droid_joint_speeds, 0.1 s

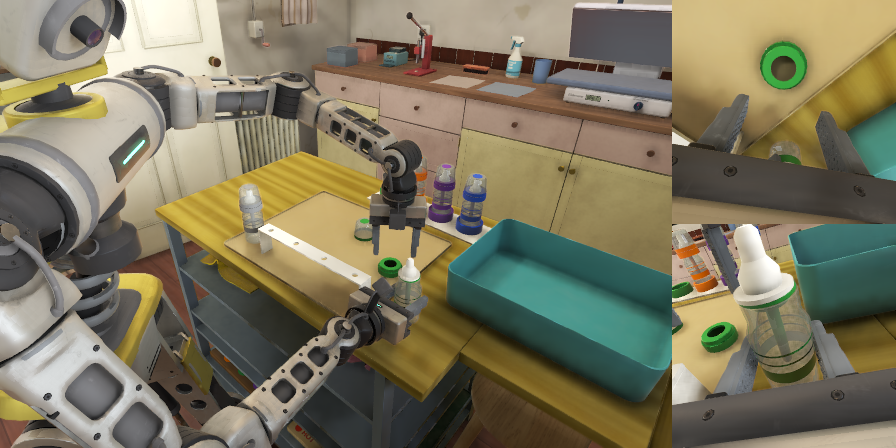R joints 24 10 -59 78 -42 -10 -111, 508 103 54, 72 67 -19, 68 -73 0, 51. L joints 81 40 -99 82 -95 74 122, 500 218 84, 0 -1 -100, 98 -20 0, 68. Torso joints 459. Base. Camera 337 -503 603, 4 85 -53, 100 -6 -2

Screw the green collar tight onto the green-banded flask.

[0.00, 0.00, 0.00, 0.00, 0.00, 0.00, 0.00, 0.64, -0.13, 0.07, -0.03, -0.12, -0.03, -0.12, 0.04, 0.38, 0.000, 0.000, 0.000, 0.00]
